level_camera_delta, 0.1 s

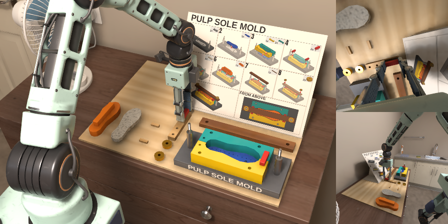R -15 844 946, 0 100 -1, 44 0 90, 43. Base. Camera 896, -5 67 74, 100 8 0

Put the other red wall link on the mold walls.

R500500500500500500491 B500500500
